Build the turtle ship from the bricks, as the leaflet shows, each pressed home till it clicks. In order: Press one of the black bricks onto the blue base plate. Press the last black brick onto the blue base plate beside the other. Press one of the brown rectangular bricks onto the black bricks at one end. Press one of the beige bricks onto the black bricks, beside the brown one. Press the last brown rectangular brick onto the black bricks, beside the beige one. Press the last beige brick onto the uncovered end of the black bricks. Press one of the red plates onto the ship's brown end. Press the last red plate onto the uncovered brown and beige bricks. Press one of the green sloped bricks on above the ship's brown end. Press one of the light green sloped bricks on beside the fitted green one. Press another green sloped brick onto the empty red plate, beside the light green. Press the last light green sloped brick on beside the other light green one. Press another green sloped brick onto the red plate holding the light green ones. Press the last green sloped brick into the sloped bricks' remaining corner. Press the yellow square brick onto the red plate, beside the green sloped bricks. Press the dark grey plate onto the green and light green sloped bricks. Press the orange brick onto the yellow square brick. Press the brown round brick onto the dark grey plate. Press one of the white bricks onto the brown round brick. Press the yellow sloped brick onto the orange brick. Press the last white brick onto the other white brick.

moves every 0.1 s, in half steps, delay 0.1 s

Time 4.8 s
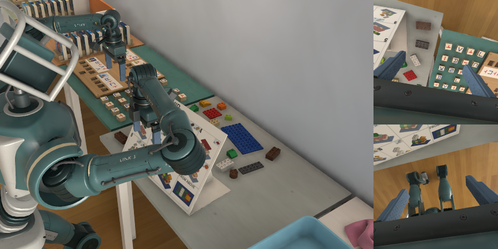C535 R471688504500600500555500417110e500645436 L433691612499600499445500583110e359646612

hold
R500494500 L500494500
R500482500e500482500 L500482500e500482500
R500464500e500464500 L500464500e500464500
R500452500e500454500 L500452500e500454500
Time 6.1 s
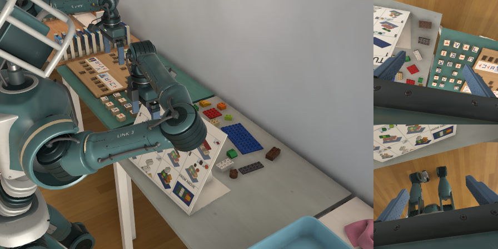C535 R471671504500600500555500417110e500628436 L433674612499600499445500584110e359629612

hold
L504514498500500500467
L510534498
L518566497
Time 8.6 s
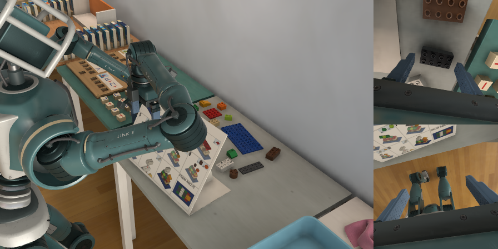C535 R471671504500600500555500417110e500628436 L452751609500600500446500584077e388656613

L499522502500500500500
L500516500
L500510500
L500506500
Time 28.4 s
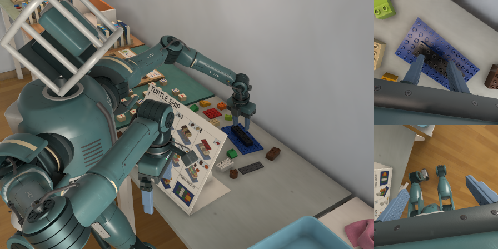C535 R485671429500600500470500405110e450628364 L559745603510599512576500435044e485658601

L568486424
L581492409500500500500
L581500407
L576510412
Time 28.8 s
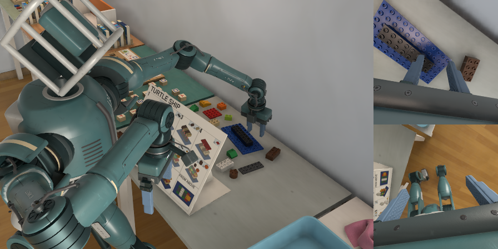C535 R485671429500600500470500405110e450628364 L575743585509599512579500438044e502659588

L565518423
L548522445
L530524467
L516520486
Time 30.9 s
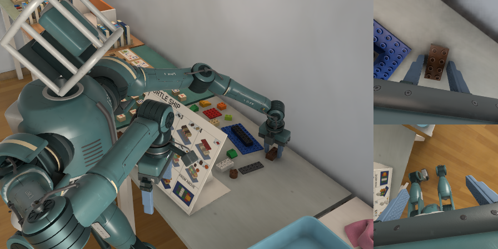C535 R485671429500600500470500405110e450628364 L587755572510599512578500438040e513670569

hold
hold
hold
L500486500500502500500
L497468503500506500500
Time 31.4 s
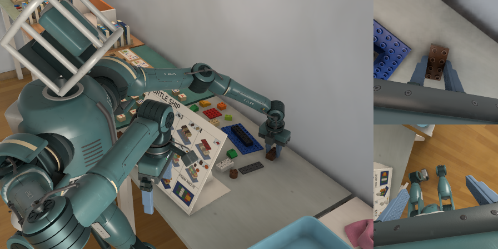C535 R485671429500600500470500405110e450628364 L587755572510599512578500438030e513670569

L479452517500514500500e478454550
L458446531500524500500
L441444541500532500500
L434448545500534500500
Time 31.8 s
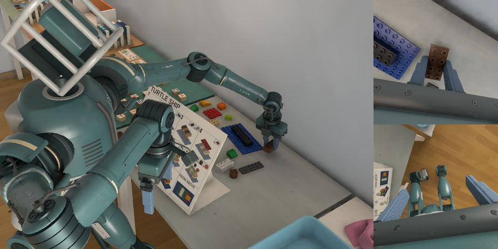C535 R485671429500600500470500405110e450628364 L582746575511599511572500430030e508661579

L432474547500534500500
L434504545500534502500
L448524535500532502500
L466528524500526500500
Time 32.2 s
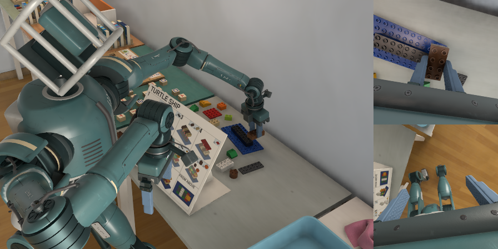C535 R485671429500600500470500405110e450628364 L568741585514599508551500414030e493657596

L484524512500516500500
L495516503500508500500
L500510500
hold
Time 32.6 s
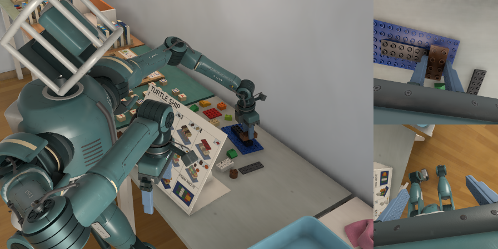C535 R485671429500600500470500405110e450628364 L563746588515599506539500408030e489658598

hold
hold
L500502500
L502504500500500502500
L500508500
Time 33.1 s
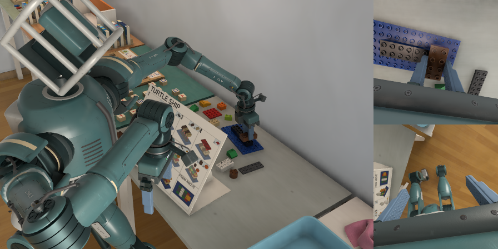C535 R485671429500600500470500405110e450628364 L563746588515599506539500408030e489658598

L500510500
L498508500
L498506498
L498508500
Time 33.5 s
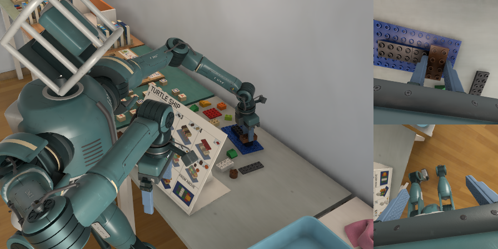C535 R485671429500600500470500405110e450628364 L564748588514599506539500408030e490659597

L500512500
L500518500
L500522500
L500522500
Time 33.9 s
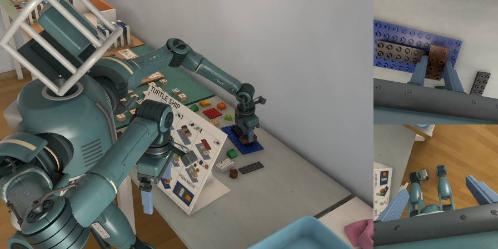C535 R484671429501600500470500405110e450628364 L563749588514599506539500408030e491659597

L500526500
L498530500
L498532500
hold
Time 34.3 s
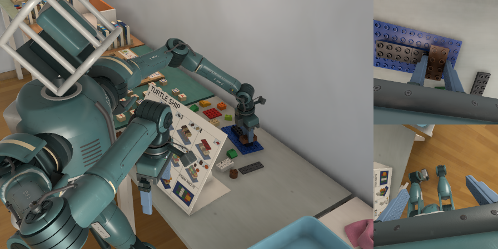C535 R484671429501600500470500405110e450628364 L564749588515599507539500408031e491659597

L498532500
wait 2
L498518500
L498506500
L498502500
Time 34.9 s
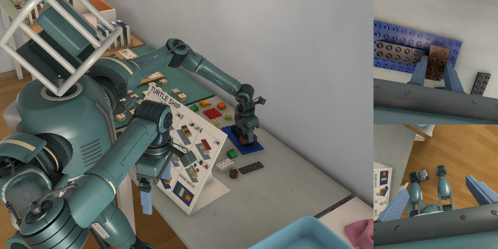C535 R484671429501600500470500405110e450628364 L564749588515599507539500408030e491659597

L500500500498502502510
L500500500498500502509
hold
L500500500500500500500
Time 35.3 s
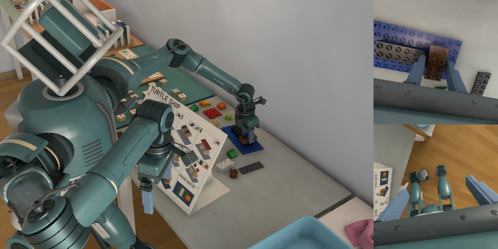C535 R485671429500600500470500405110e450628364 L564749588514599506539500408039e491659597

L500496500
L500484500
L497468503500502500500
L484458514500512502500
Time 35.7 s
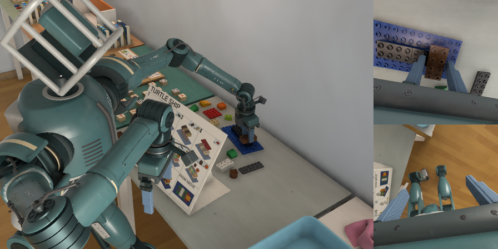C535 R485671429500600500470500405110e450628364 L564748588514599506539500408039e490659598

L468458531498526502537
L443468557499550506500
L420480578500572508500
L411500584500584510500
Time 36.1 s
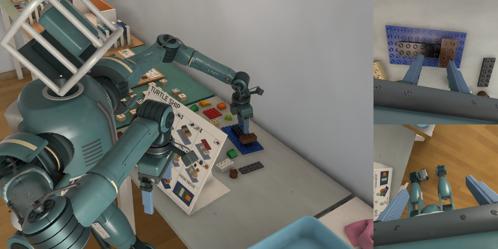C535 R485671429500600500470500405110e450628364 L557740595513599503519501402050e480657604

L413520582500586510500
L419536581502588510500e451506512
L424542575506586509500e463508508
L443536557506578507500e478506505
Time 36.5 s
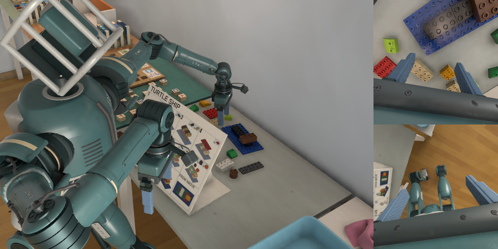C535 R485671429500600500470500405110e450628364 L538743613505600497458500409076e466658609

L463528536506568507500e492502502
L479522519505546505500
L493518508502522502500
hold
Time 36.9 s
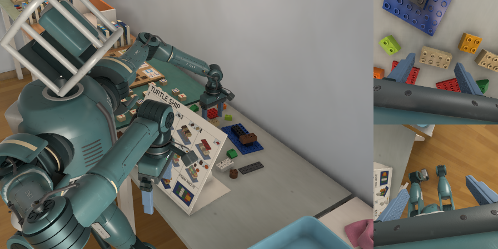C535 R485671429500600500470500405110e450628364 L529749622500600500421500439076e463659610

hold
hold
L500510498
L500520498
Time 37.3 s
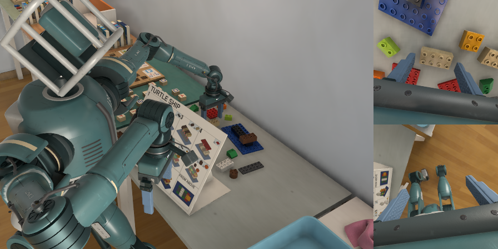C535 R485671429500600500470500405110e450628364 L529750622500600500419500441076e464659610

L500520500500502500500
L500518500
L502514500
L502510500
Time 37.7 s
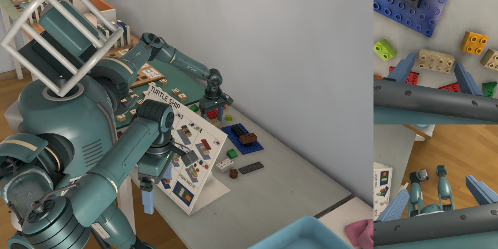C535 R485671429500600500470500405110e450628364 L529754622500600500419500442076e466659609

hold
hold
L498500500500500500473
hold
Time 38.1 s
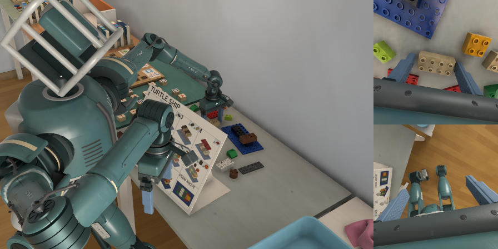C535 R485671429500600500470500405110e450628364 L529755622500600500419500442076e467659609

L500500500
hold
hold
hold
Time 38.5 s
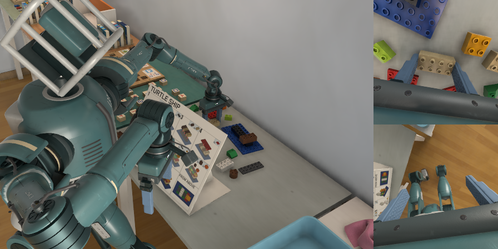C535 R485671429500600500470500405110e450628364 L529755622500600500419500442062e467659609

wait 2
L500484500
L502468498
L516454486500504500500
L535448472500508500500
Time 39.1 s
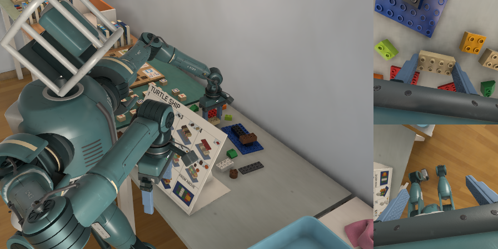C535 R485671429500600500470500405110e450628364 L529751622500600500419500442062e465659609

L556438453500512500500
L570434442500512500500
L571448440500512502500
L569468440500514502500
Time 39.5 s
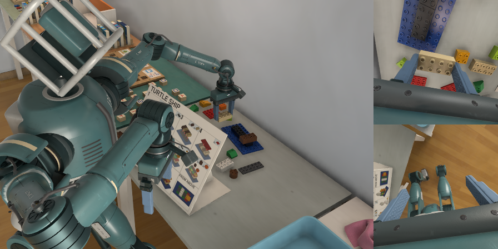C535 R485671429500600500470500405110e450628364 L544737609500600500413500450062e473658607

L571494440500514500500
L573512440500512498500
L559524451500510498500
L538526469500510500500
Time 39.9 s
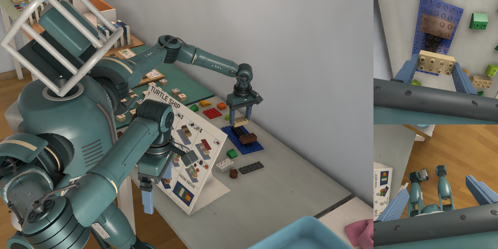C535 R485671429500600500470500405110e450628364 L557737598500600500409500457062e484658602

L517522486
L505516495
hold
L500502502
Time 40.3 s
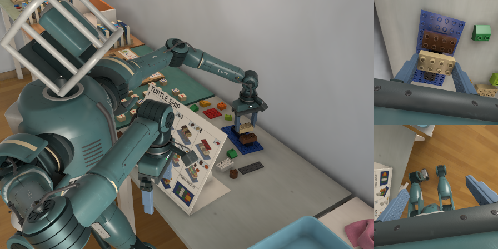C535 R485671429500600500470500405110e450628364 L560742595500600500408500461062e490659597

hold
hold
L500502502
L500506502
L500516502
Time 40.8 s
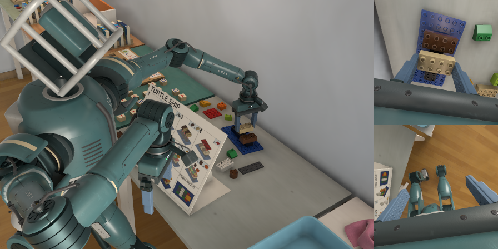C535 R485671429500600500470500405110e450628364 L561742596500600500408500461062e491659597

L500522500500502500500
L500522500
L500518500
L502512498
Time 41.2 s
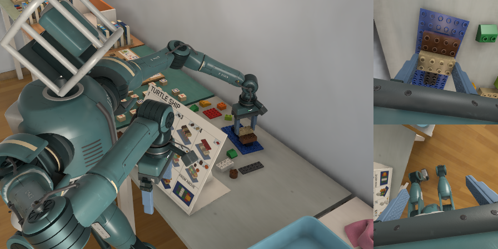C535 R485671429500600500470500405110e450628364 L560746596499600500408499461062e492661596

L503506495
L501504496
L500504498
L498504500
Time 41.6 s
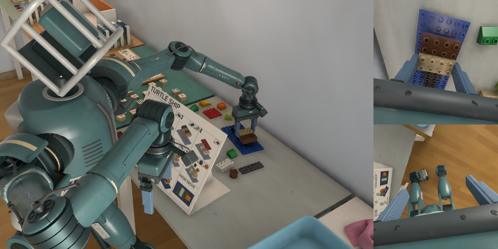C535 R485671429500600500470500405110e450628364 L561748595500600500408500461062e493661596

L498506500
L500510500
L500514500e509500494
L500520500e510498492
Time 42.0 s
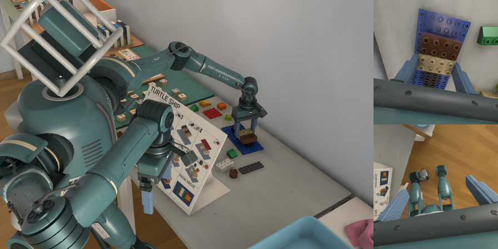C535 R485671429500600500470500405110e450628364 L561749595500600500408500461062e493662596

L500522500e505506495
L500524500e505508495
L500526500
L500528500
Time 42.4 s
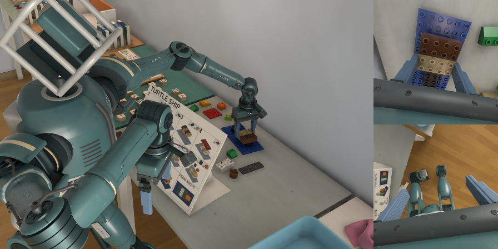C535 R484671429501600500470500405110e450628364 L561749595500600500408500461062e494661595

hold
hold
L498516500
L498506500
L500502500
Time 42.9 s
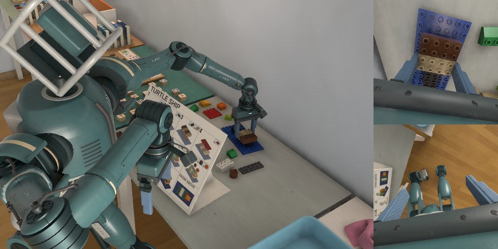C535 R485671429500600500470500405110e450628364 L561749595500600500408500461062e493661595

L500500500500500500510
L500498500500500500509
hold
hold
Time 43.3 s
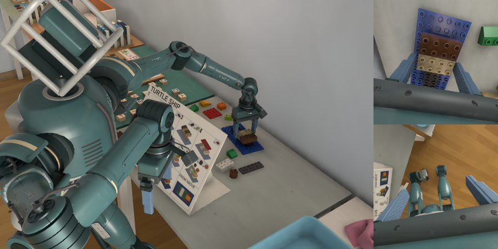C535 R485671429500600500470500405110e450628364 L561749595500600500408500461071e493661595

hold
L500492500
L500480500
L500464500
L498456500
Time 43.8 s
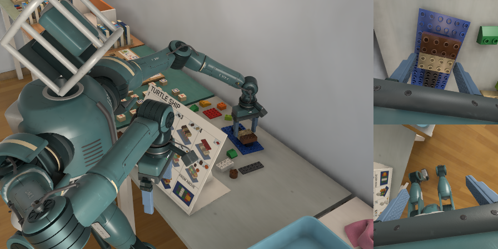C535 R485671429500600500470500405110e450628364 L561747595500600500408500461071e492660596

L500462500
L500474500
L500488502
hold
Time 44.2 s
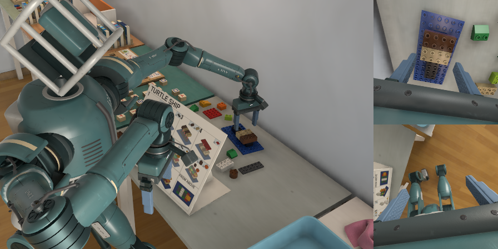C535 R485671429500600500470500405110e450628364 L561739595500600500408500461071e490658598

hold
hold
hold
B496496500
B490488500
